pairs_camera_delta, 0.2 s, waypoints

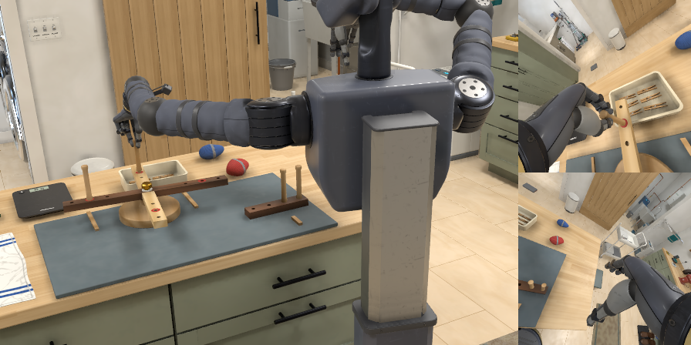R 224 -318 1834, 5 92 38, -16 -37 91, 96, tips 15 -12 123, 21 106 124, 4 106 125, -13 107 122, -28 104 102. L -382 -93 2069, 6 93 37, 55 28 -79, 5, tips 15 -34 124, 25 -53 125, 6 -56 125, -10 -43 56, -22 -42 51. Base. Camera 1771, -5 -92 -38

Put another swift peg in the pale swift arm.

R: position x=+0 y=+0 z=+0 | L: position x=+0 y=+9 z=+5 rotation rx=-0.3 ry=+0.0 rz=-0.1 grip=-5 thumb thumb_x=+2 thumb_y=-17 thumb_z=-6 index index_x=-3 index_y=+10 index_z=-4 middle middle_x=-1 middle_y=+8 middle_z=-4 ring ring_x=+0 ring_y=+0 ring_z=+0 little little_x=+1 little_y=+0 little_z=+0 | base forward=+0 left=+0 turn_left=+0.0
